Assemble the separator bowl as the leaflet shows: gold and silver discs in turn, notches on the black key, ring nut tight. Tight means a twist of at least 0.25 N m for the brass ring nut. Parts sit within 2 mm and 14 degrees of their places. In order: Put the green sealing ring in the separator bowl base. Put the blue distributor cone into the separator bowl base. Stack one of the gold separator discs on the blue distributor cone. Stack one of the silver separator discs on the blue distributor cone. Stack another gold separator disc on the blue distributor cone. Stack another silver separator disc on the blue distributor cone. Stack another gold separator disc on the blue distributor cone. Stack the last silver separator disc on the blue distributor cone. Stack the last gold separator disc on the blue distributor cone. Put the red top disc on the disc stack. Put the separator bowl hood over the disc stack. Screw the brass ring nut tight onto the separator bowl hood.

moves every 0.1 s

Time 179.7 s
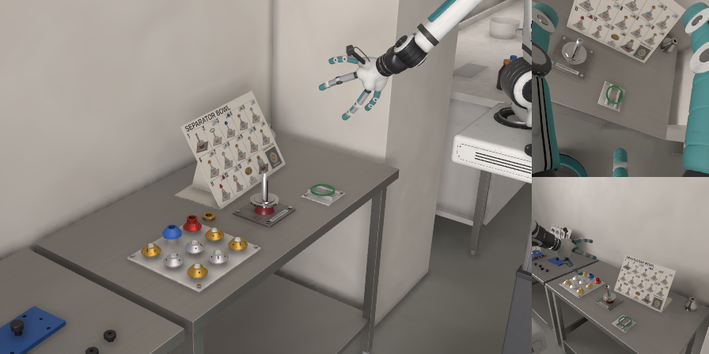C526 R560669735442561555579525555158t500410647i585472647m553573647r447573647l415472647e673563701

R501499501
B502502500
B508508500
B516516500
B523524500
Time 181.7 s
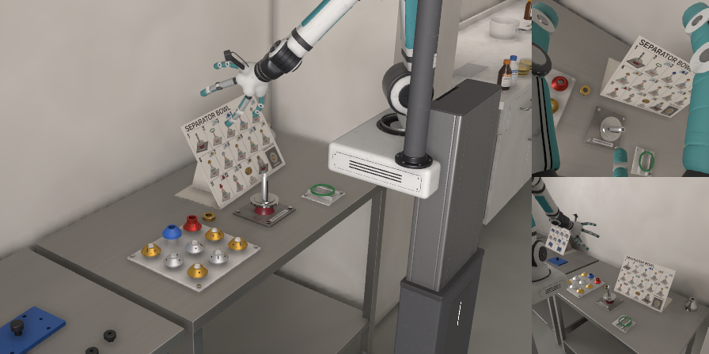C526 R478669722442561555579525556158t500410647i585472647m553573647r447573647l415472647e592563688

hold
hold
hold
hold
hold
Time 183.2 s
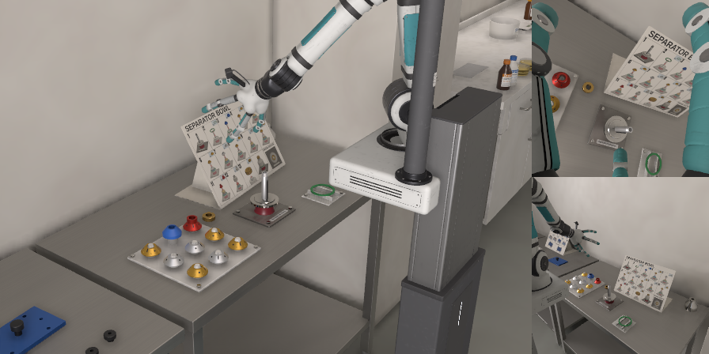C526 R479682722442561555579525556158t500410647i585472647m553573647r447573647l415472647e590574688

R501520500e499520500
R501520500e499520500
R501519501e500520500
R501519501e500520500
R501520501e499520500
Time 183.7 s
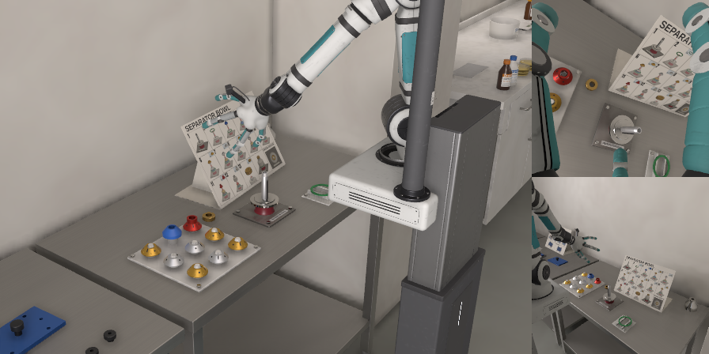C526 R478694722442561555579525556158t500410647i585472647m553573647r447573647l415472647e590586688

R502519501e500520500
R502520501e500520500
R501519500e500520500
R501518500e501520500
R501519501e500520500
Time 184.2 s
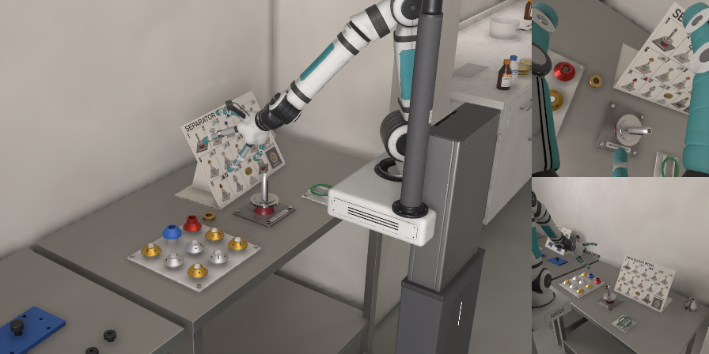C526 R479705722442561555579525556158t500410647i585472647m553573647r447573647l415472647e590597688

R501519501e500520500
R501520500e499520500
R501519500e500520500
R501519501e500520500
R501519501e500520500
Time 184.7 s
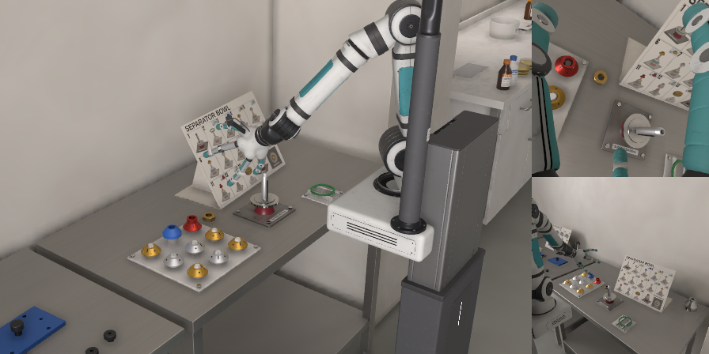C526 R479716722442561555579525556158t500410647i585472647m553573647r447573647l415472647e590608688

R501519501e500520500
R501520500e500520500
R502520500e500520500
R502520501e500520500
R501519501e500520500
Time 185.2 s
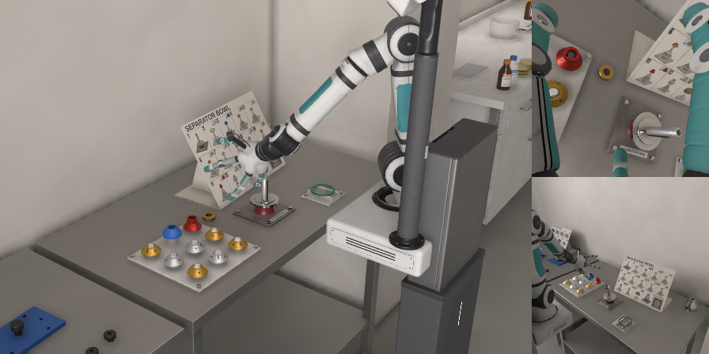C526 R479728722442561555579525556158t500410647i585472647m553573647r447573647l415472647e590619688

R501519501e500520500
R501518500e501520500
R501516500e503520500
R501512501e505519500
R501507501e503512500
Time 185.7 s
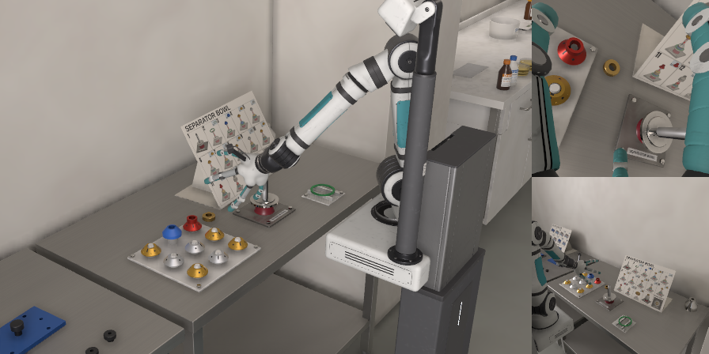C526 R479736722442561555579525556158t500410647i585472647m553573647r447573647l415472647e591630688

Re500504500
hold
hold
hold
R502497509498505502500t500503500i497501500m498498500r502498500l503501500
R504492519496511505500t500506500i494502500m496495500r504495500l506502500
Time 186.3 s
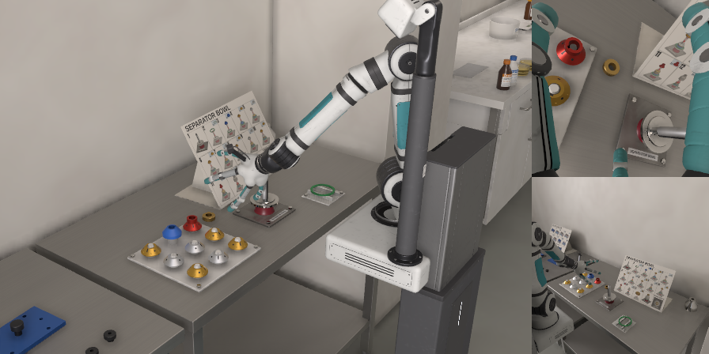C526 R479736723443561556580527553158t500411647i585472647m552572647r448572647l415472647e591631688

R505488527494516508500t500509500i491503500m495493500r505493500l509503500
R507486532493520509500t500510500i491503500m494492500r506492500l509503500
R509486534492522510500t500509500i490503500m494491500r506491500l510503500
R511486535492523511500t500507500i490503500m494491500r506491500l510503500
R513486535492523511500t500506500i490503500m494491500r506491500l510503500
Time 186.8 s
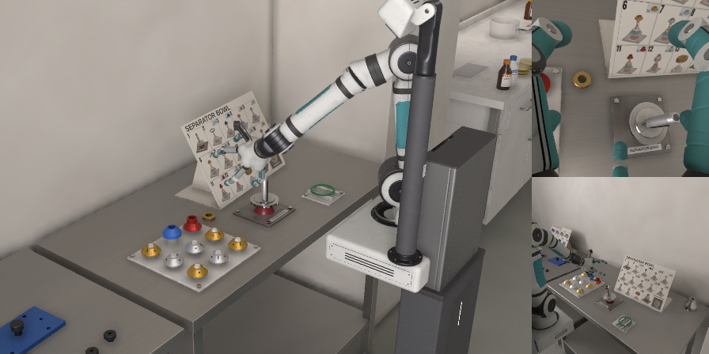C526 R482730739454560565587545521136t500424647i572476647m544561647r456561647l428476647e593631689

R515486534492523511500t500505500i490504500m494491500r506491500l510504500
R516487532492523511500t500506500i491503500m494492500r506492500l509503500
R517488530493523511500t500507500i496501500m498497500r502497500l504501500
R518489529493523511500t500508500i497501500m498498500r502497500l503501500
R519489528493523512500t500499500i495502500m497496500r503496500l505502500
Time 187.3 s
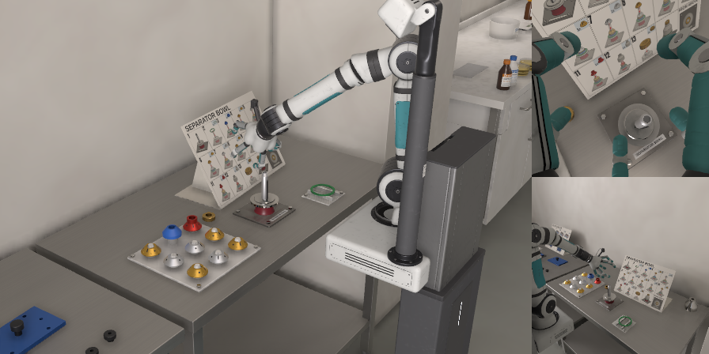C526 R491723757471563572574562476113t500433647i560480647m537551647r463551647l440480647e594631689

R520490527493523512500t500507500i482506498m489485498r511485498l518506498
R521491526493522512500t500499500i499500500m500499500r500500499l501500500
R522492524493522512500t500504500m502503500r498503500
R522492522494523512500
R522492521494523512500
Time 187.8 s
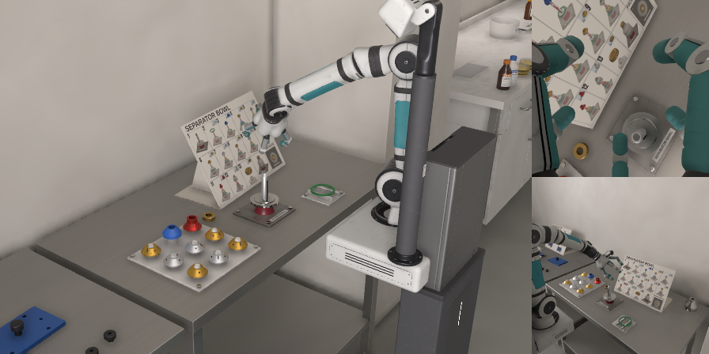C526 R504718772489569572535570438106t500437647i557481647m535548647r465548647l443481647e594631689

R522493520494523512500
R523494518494523512500
R522495517494523512500
R522495516494523512500
R521495515494522512500
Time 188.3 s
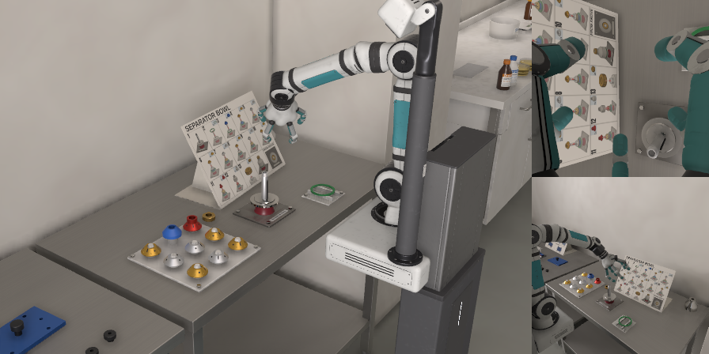C526 R516715781503576565487565425107t500438647i558481647m536550647r464549647l442481647e594631689

R521496513494522512500
R521497512495523512500
R520498511495523512500
R519498511495523512500
R519498510495523512500
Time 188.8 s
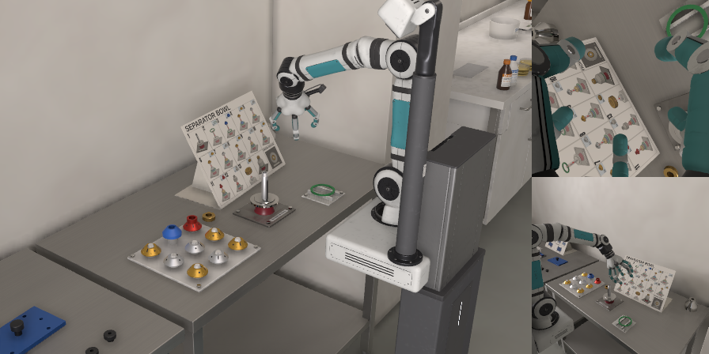C526 R527714787509584554442548435107t500438647i558481647m536550647r464549647l442481647e594631689

R518499509495523512500
R517500508495523512500
R516501508495523512500
R516502507495523512500
R515503507495523511500
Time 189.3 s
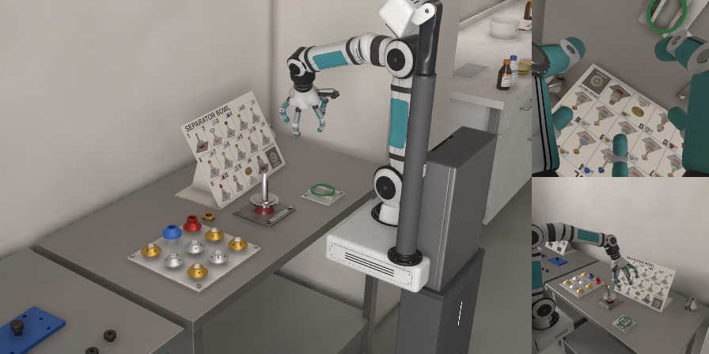C526 R536715791510591541410525465107t500438647i558481647m536550647r464549647l442481647e593631691

R514503507495524511500
R514505507495524511500
R513507507495523511500
R512509507495523510500
R512512506494524510500
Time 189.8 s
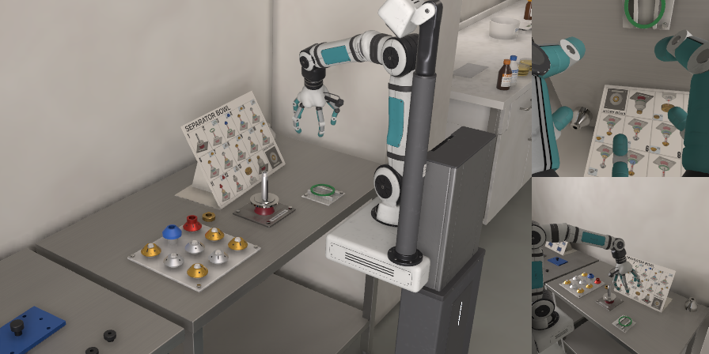C526 R543719795506596528400503508107t500438647i558481647m536550647r464549647l442481647e591631694

R511514506494524509500
R510519506494524508500
R510524506494524508500
R510532505494525507500
R510540503493525506500
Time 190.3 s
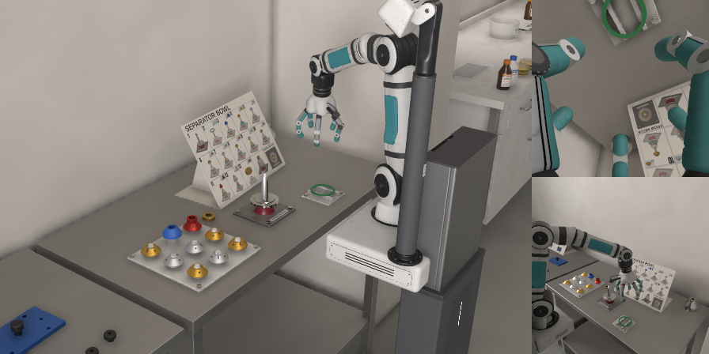C526 R548729798500599516413492549107t500438647i558481647m536550647r464549647l442481647e589633703

R509551501492522504500
R508558499493519502500
R506554496494514501500
R505543495496508500500
R504535494497503499500
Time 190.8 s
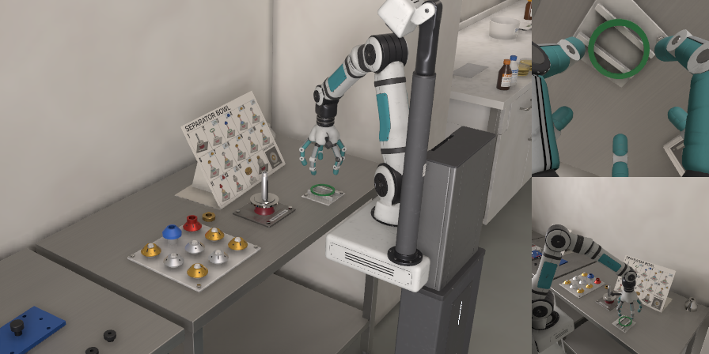C526 R552760797499600502437498578107t500438647i558481647m536550647r464549647l442481647e583637719

R503528495498501499500
R501515497
R501504499500500500500
R501499499
hold
hold
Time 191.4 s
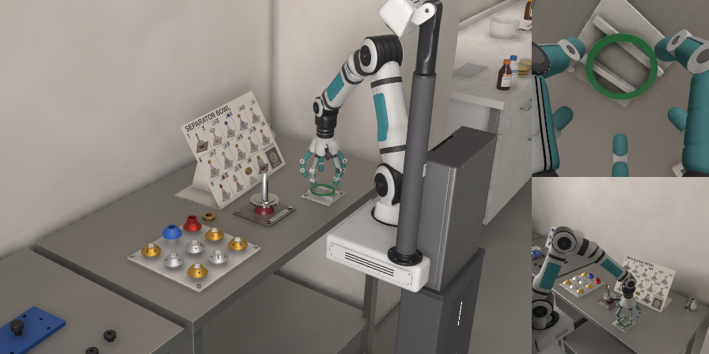C526 R552768795500600500438500579107t500438647i558481647m536550647r464549647l442481647e581639723

hold
R501499499
R502498499
hold
R501499499
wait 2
R502506496500501500500
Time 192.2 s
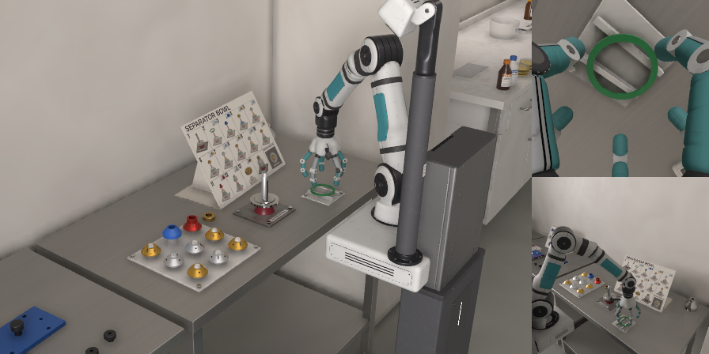C526 R552767795500600500438500579107t500438647i558481647m536550647r464549647l442481647e581639723

R503513493500502500500
R502518493500503500500
R501519496
R501516498
R501511499t500501500i499501500m499499500r501499500l501501500
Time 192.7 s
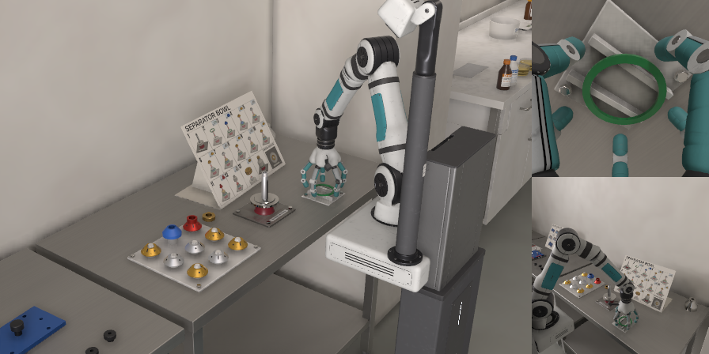C526 R553777793500600500441500581107t500438647i558481647m536550647r464549647l442481647e580641726

R501506499t500505500i496502500m497496500r503496500l504502500
R501502500t500508500i492503500m495493500r505493500l508503500
Rt500510500i490503500m494491500r507491500l510503500
Rt500511500i489503500m493491500r507491500l511503500
Rt500503499i496501499m497496499r503497499l504501499
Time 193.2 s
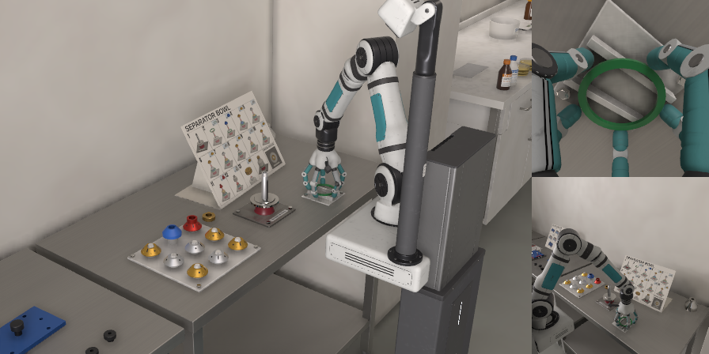C526 R553778793500600500441500581084t500450647i547484647m529540647r471540647l453485647e579642728

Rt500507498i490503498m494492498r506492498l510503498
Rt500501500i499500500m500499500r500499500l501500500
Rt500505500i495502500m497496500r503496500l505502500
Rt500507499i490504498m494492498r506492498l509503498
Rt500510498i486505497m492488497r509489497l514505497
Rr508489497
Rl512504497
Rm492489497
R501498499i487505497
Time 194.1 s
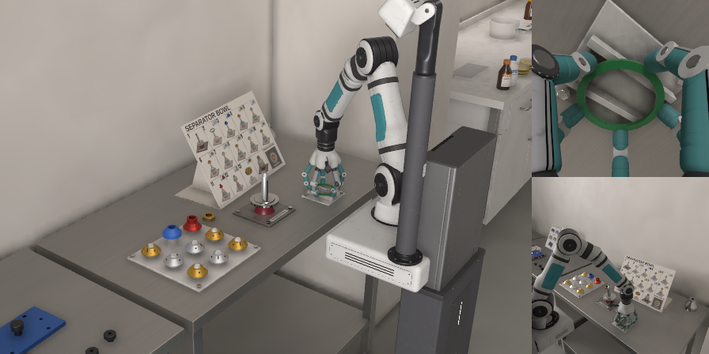C526 R553778793500600500441500581079t500452647i546485647m528539646r472538646l455485646e579642728

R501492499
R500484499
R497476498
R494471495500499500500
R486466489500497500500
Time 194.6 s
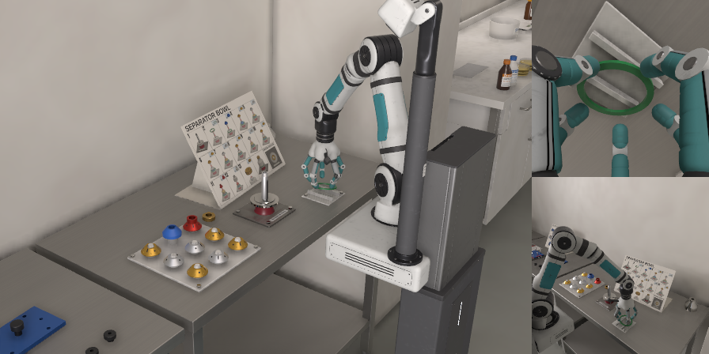C526 R552770792500600500441500580070t500456646i541486646m524535645r475534645l460487645e581639721

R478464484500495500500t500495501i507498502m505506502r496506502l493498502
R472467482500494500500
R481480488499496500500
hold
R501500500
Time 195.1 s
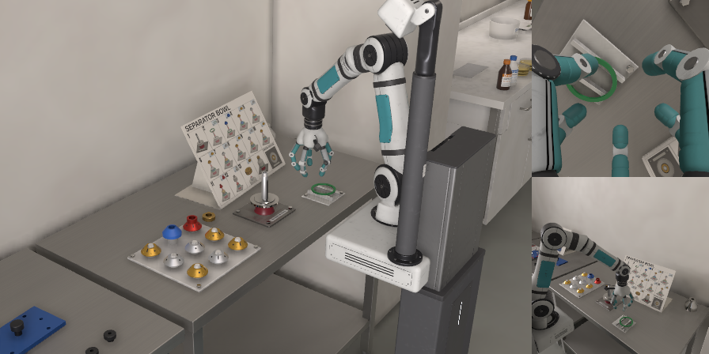C526 R541756785501600500435500576076t500454646i543486647m527537646r473537646l457486646e582635712

R501499500500500500500t500499500r499501500l499499500
R503501502t500496500i504498500m503503500r497504500l496498500
R507505504500501500500t500492500i508497500m505506500r495507500l492497500
R513510508500503500500t500490500i510497500m506509500r494509500l490497500
R517514512500505501500t500491500i509497500m505507500r495507500l491497500
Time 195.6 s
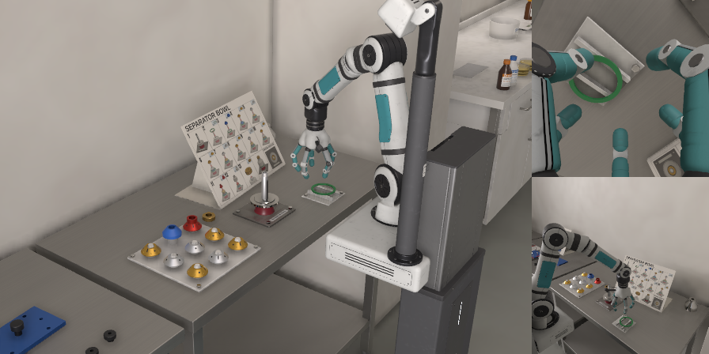C526 R544758787501600500436501577089t500447646i550484647m531542646r469542647l450484646e582636714

R519516513500506501500
R519517513500507500500l497499500
R515513511501505500500
R510508507501502500500
R506504503500501500500
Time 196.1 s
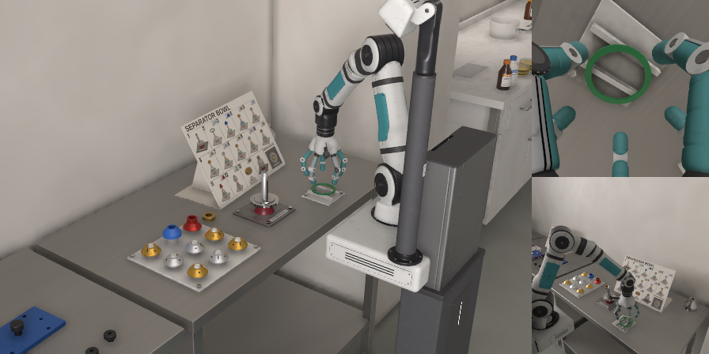C526 R552766794500600500444500583099t500442646i555482647m534546646r466546646l445482646e582638721

hold
hold
R501507499501498500500
R501515499501497500500
R500519499500496500500
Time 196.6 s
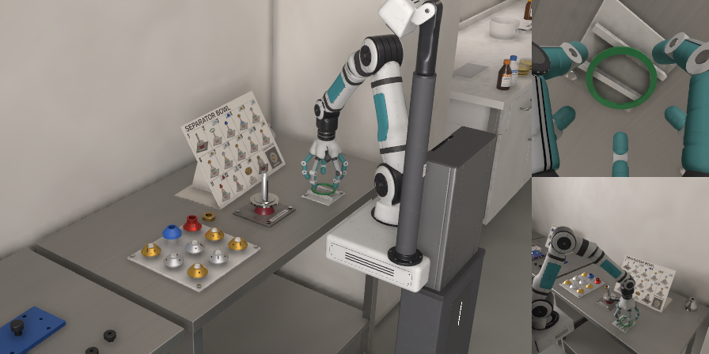C526 R553770794500600500442500582100t500442646i555482647m534546646r466546646l445482646e581640723

R500520499500496500500
R501517500
R501512499t500502500i498501500m499499500r501498500l502501500
R501506499t500506500i495502500m497496500r503496500l505502500
R501502499t500509500i492503500m495493500r505493500l508503500
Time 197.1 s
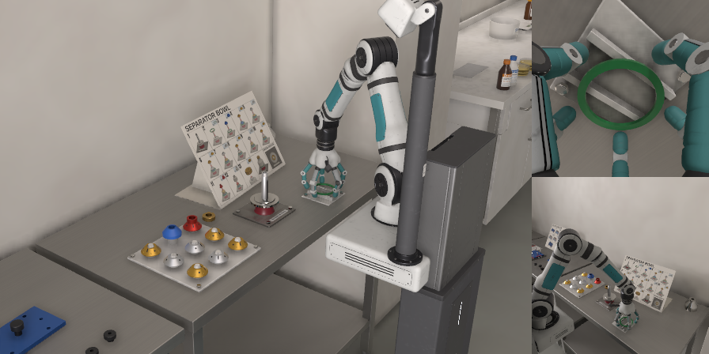C526 R553778794500600500439500579097t500444646i554482647m533546646r467545646l446482646e579642728

Rt500510500i490503500m494492500r503496500l510503500
Rt500505500i495502500m497496500r503496500l505502500
Rt500504500i495501500m497496500r503496500l505501500
Ri497501499
R500498499t500505499i492502498m495493498r505493498l508503498
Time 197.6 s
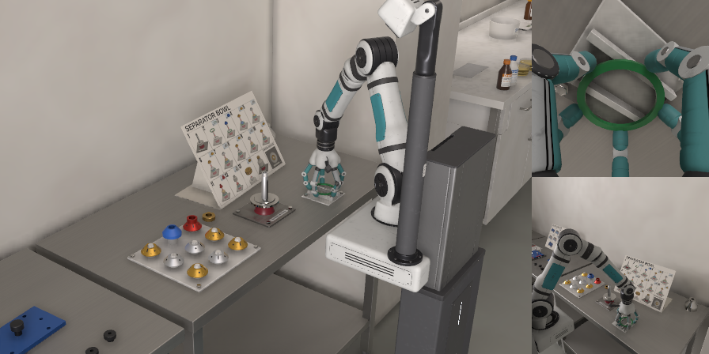C526 R553778794500600500439500579082t500452647i546485647m529539647r471540647l454485647e579642728

R500492499t500508498i488504497m492489497r507490497l512504497
R500484499
R498476498500499500500
R494470495
R486466489500497500500m493491498r506491498
